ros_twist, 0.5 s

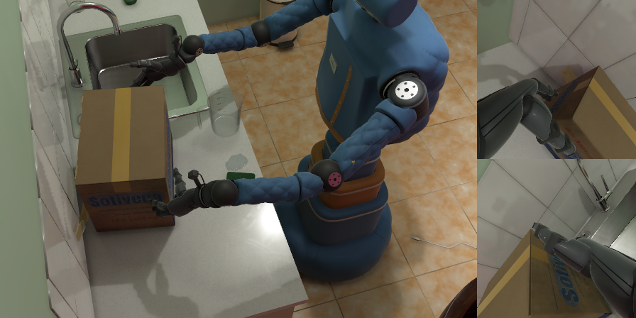R 746 -113 239, 51 84 -19, 76 -55 -36, 23, tips 101 67 67, 29 106 123, 6 107 125, -18 107 121. L 763 260 248, 29 -89 -36, -74 -45 51, 95, tips 17 9 123, 29 -102 125, 6 -103 125, -13 -40 67. Camera 789 1107 1601, -16 -54 -83, -96 28 0

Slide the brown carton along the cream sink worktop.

right_twist: {linear: {x: 0.002, y: 0.047, z: -0.001}, angular: {x: 0.00, y: 0.00, z: 0.00}}
right_gripper: {position: 0.023}
right_thumb: {thumb_x: 0.000, thumb_y: 0.000, thumb_z: 0.000}
right_index: {index_x: 0.000, index_y: 0.000, index_z: 0.000}
right_middle: {middle_x: 0.000, middle_y: 0.000, middle_z: 0.000}
right_ring: {ring_x: 0.000, ring_y: 0.000, ring_z: 0.000}
left_twist: {linear: {x: -0.018, y: -0.041, z: 0.001}, angular: {x: 0.00, y: 0.00, z: 0.00}}
left_gripper: {position: 0.095}
left_thumb: {thumb_x: 0.000, thumb_y: 0.000, thumb_z: 0.000}
left_index: {index_x: 0.000, index_y: 0.000, index_z: 0.000}
left_middle: {middle_x: 0.000, middle_y: 0.000, middle_z: 0.000}
left_ring: {ring_x: 0.000, ring_y: 0.000, ring_z: 0.000}
